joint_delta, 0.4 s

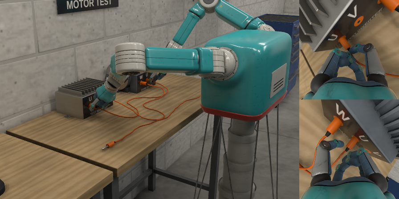R joints 124 25 -134 101 73 -32 -160, 539 -86 56, 54 4 -84, 6 -100 0, 36, tips 0 -26 122, -12 0 96, 0 24 123, 17 0 76. L joints 77 85 -91 119 -131 48 -15, 510 377 53, 61 2 -79, 5 -100 1, 26, tips 0 10 114, -12 0 96, 0 -30 123, 17 0 76. Torso joints 422. Base. Camera -494 1421 600, 54 -77 -34, -82 -58 1

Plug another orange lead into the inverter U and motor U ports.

R502500501504498498504499t500500500i493500487m500500500r500500503 L500501500499500500499495t500495496i494500488m500500500r500500504 B500500500
